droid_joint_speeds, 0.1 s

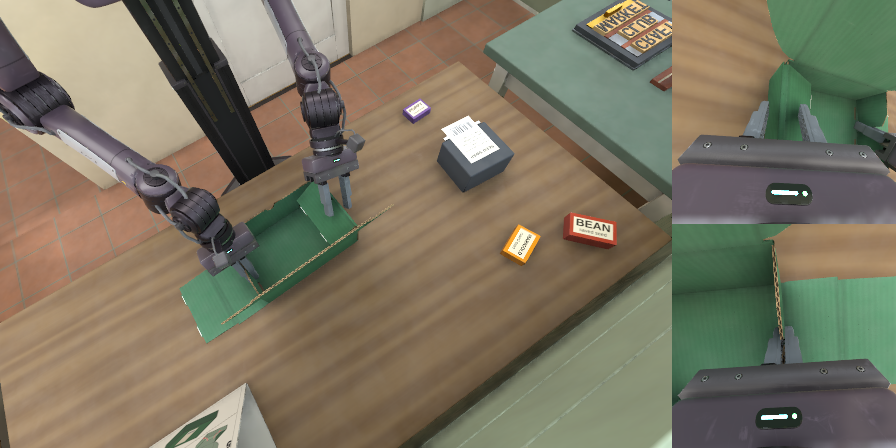R joints -3 15 -27 86 -2 -55 30, 474 -147 18, 41 2 -91, 4 -100 0, 3. L joints -17 0 -9 97 -11 -40 27, 469 95 74, 60 -27 -75, 4 -93 37, 40. Torso joints 901. Base. Camera 786 -39 732, -39 15 -91, 54 84 -9

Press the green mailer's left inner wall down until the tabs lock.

[0.00, 0.00, 0.00, 0.00, 0.00, 0.00, 0.00, 0.97, 0.02, -0.01, -0.06, -0.09, 0.09, 0.06, -0.04, 0.64, 0.000, 0.000, 0.000, 0.00]
